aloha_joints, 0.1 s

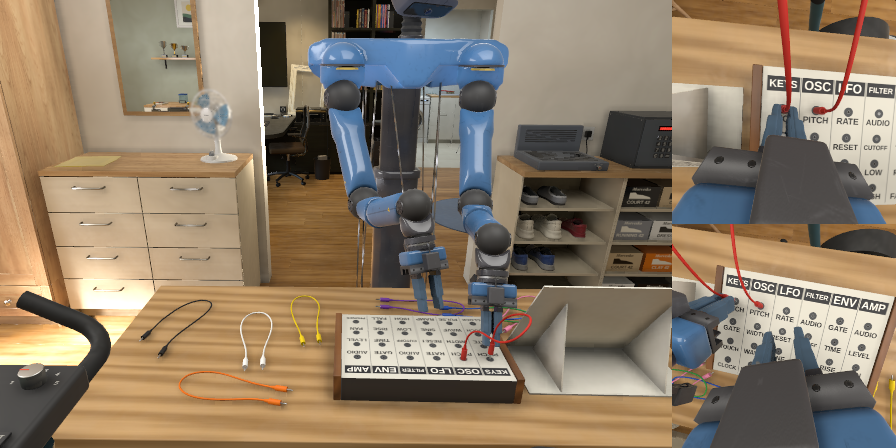R joints -17 33 80 2 -87 -2, 683 -26 965, 41 15 -90, 33 -94 -1, 28. L joints -10 32 69 -1 -71 3, 723 103 901, 49 -7 -87, -14 -99 0, 10. Torso joints 697. Base. Camera 1525 -241 1469, -94 1 -35, 0 100 1
[-0.180, 0.555, 1.202, -0.022, -1.236, 0.047, 0.10, -0.295, 0.572, 1.402, 0.028, -1.522, -0.038, 0.30, 0.697, 0.000, 0.000, 0.000]

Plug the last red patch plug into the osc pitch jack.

[-0.180, 0.554, 1.189, -0.022, -1.221, 0.047, 0.00, -0.295, 0.572, 1.403, 0.028, -1.522, -0.038, 0.30, 0.697, 0.000, 0.000, 0.000]
